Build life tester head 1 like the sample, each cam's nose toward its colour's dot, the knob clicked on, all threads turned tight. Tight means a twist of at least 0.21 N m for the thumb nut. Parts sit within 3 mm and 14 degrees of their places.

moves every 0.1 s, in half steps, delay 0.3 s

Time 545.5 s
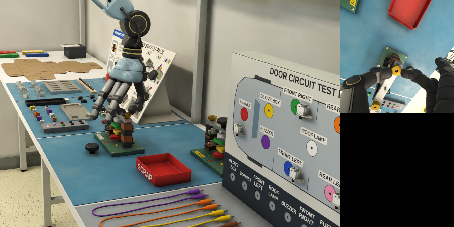C517 R469609615493600493435490425019t500476658i530602672m500518660r470602672e385471591

Rt500513493i500496502m500481489r500496502
hold
R500502498498504500500
R500502498498522500500i500498501r500498501
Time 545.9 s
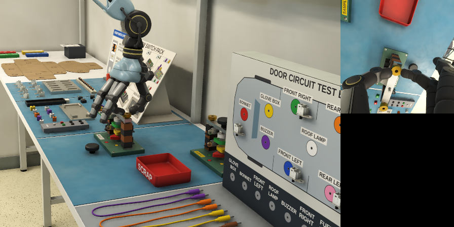C517 R469609615492600494423490437019t500476658i530598674m500518660r470598675e385471592

R500502498500544500500
R500502498500540500500e495508518
hold
R498504500500506500500
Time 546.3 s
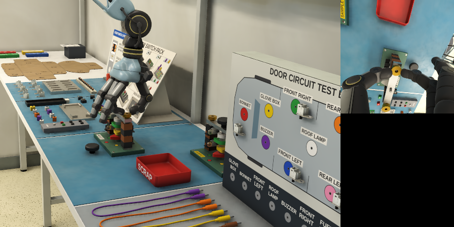C517 R469609615492600495415490449019t500476658i530596676m500518660r470596676e385472593

hold
Rt500511495m500483491
Rt500505498m500492497e498506508
Rt500499500m500500501
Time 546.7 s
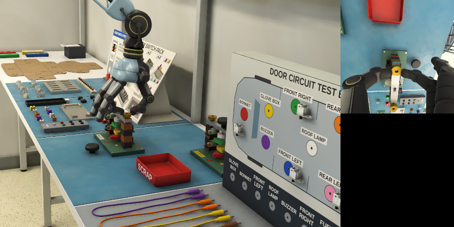C517 R469609615491600496411491456019t500476658i530595676m500518661r470595676e384472595

Rm500501500e497508512
Rt500499500
R500502500t500499500m500502500
Rt500497500m500504500
